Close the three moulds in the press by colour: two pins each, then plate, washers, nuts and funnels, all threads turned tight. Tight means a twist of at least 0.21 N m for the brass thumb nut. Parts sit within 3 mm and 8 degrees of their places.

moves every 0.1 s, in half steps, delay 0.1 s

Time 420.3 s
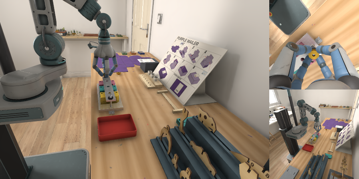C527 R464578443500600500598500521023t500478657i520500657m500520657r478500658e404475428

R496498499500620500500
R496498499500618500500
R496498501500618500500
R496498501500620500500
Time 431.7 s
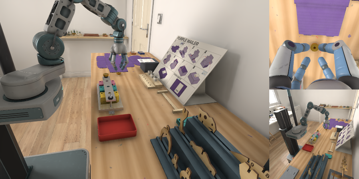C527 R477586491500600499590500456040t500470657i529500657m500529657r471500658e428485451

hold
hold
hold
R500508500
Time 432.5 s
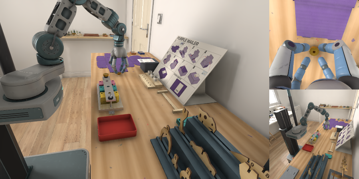C527 R477591491500600500591500458040t500470657i529500657m500529657r471500658e430487453

R500516498
R500508500
hold
hold
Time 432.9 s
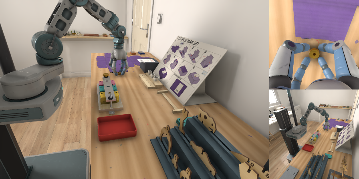C527 R477594491500600500591500458040t500470657i529500657m500529657r471500658e430488454

hold
Rt500505500i496500500m500496500r505500500
hold
R502500500t500505500m500496500r505500500
Rt500505500i496500500m500496500r505500500
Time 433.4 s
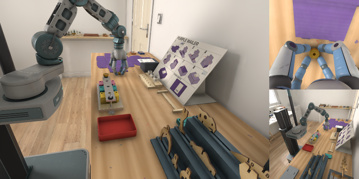C527 R477594491500600500591500458033t500474657i526500657m500526657r474500658e430488454

Rt500505500i496500500m500496500r505500500
Rt500505500m500496500r505500500
Rt500503500i496500500m500495500r505500500
Rt500502499i498500499m500497499r504500498
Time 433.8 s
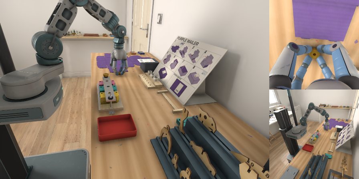C527 R477594491500600500591500458026t500479658i524500657m500523658r478500658e430488454

Rt500506497i492500496m500491496r509500495
Rt500510495i486500493m500486493r514500492
Rt500510495i485500493m500485492r515500492
Ri486500494
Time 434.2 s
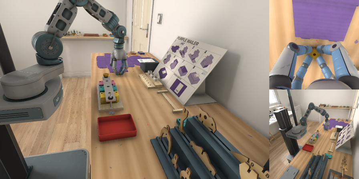C527 R477594491500600500591500458023t500480657i522500657m500522657r480500657e430488454

R500486498500496500500m500486493r514500493
R499462496500488500500
R500438478500472500500
R500424447500452500500
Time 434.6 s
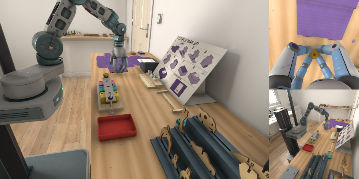C527 R477589490500600500593500464023t500480657i522500657m500522657r480500657e429487453

R502426416500436500500
R502444394500426500500
R502464385498420500500
R500478384498420500500
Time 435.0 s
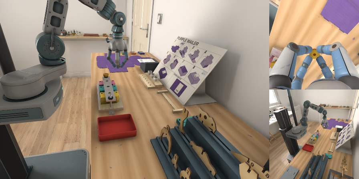C527 R477575469501600501598499518023t500480657i522500657m500522657r480500657e421478437

R500484386498420500500
R501488390498418500500
R501488392498418500500
R502488394498418500500
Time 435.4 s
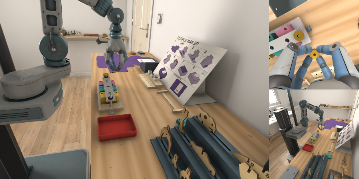C527 R477572449501600501577499564023t500480657i522500657m500522657r480500657e416475428

R502488394498418500500e481500467
R501490392496418501500
R501488390496420501500
R502488385498420500500
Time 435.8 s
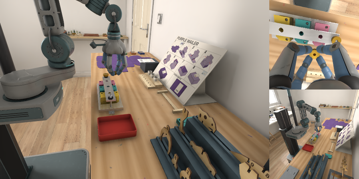C527 R477570427501600500528500596023t500480657i522500657m500522657r480500657e412475420

R501488382498420500500
R501488378498418500500
R501492380498424500500
R501504388498436500500
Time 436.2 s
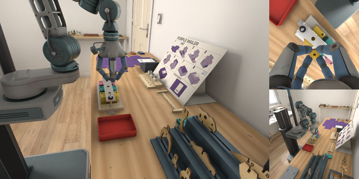C527 R478567402501600500470500596023t500480657i522500657m500522657r480500657e410477412

R500518416498454500500
R499532455498474500500
R501530485498488500500
R500516498
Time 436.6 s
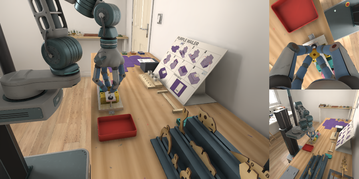C527 R478572387500600500445500583023t500480657i522500657m500522657r480500657e414477406

hold
R500498500500500500500
hold
hold
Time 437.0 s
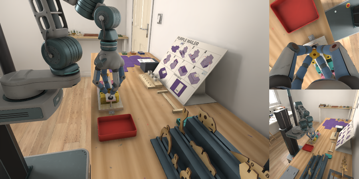C527 R478573387500600500444500583023t500480657i522500657m500522657r480500657e415477405

R500502500
R502506502
R502508502
R502508500
R500508500
